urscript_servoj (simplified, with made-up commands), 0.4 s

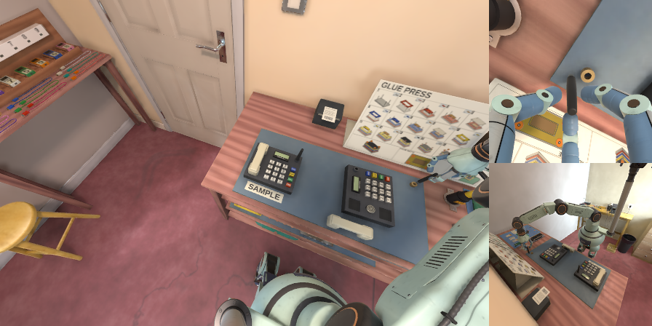R joints 29 60 44 4 69 -125, 581 -336 891, 0 1 -100, -7 100 1, 26, tips 0 -19 147, 18 11 146, -19 11 146. Torso joints 276. Base. Camera 33 235 1508, 44 18 -88, 38 -92 0
servoj([0.5131, 1.0497, 0.7759, 0.0744, 1.2044, -2.1735])
rq_move(209)
set_thumb([0.000, -0.019, 0.147])
set_index([0.018, 0.011, 0.146])
set_middle([-0.019, 0.011, 0.146])
set_torso([0.276])
set_base([0.000, 0.000, 0.0000])

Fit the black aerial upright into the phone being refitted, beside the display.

servoj([0.5113, 1.0687, 0.7827, 0.0750, 1.1762, -2.1736])
rq_move(235)
set_thumb([0.000, -0.010, 0.147])
set_index([0.012, 0.007, 0.147])
set_middle([-0.013, 0.008, 0.146])
